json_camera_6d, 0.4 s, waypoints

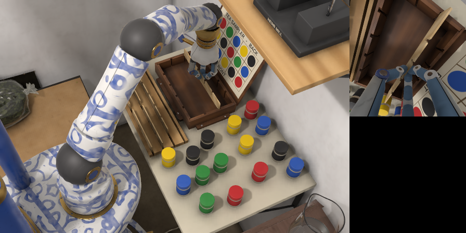R 89 -136 1468, -3 57 82, 90 -33 26, 0, tips 0 -9 146, 5 4 146, -5 4 146. Base. Camera 2054, 1 -57 -82
{"arm": {"position": [0.089, -0.136, 1.468], "rotation": [-0.425, -0.750, 0.507, 0.905, -0.334, 0.265], "gripper": 0.000, "thumb": [0.000, -0.009, 0.146], "index": [0.005, 0.004, 0.146], "middle": [-0.005, 0.004, 0.146]}, "base": [0.000, 0.000, 0.000]}

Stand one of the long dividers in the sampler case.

{"arm": {"position": [0.088, -0.118, 1.494], "rotation": [-0.425, -0.743, 0.516, 0.905, -0.334, 0.264], "gripper": 0.025, "thumb": [0.000, 0.014, 0.131], "index": [-0.020, -0.011, 0.124], "middle": [0.020, -0.012, 0.124]}, "base": [0.000, 0.000, 0.000]}
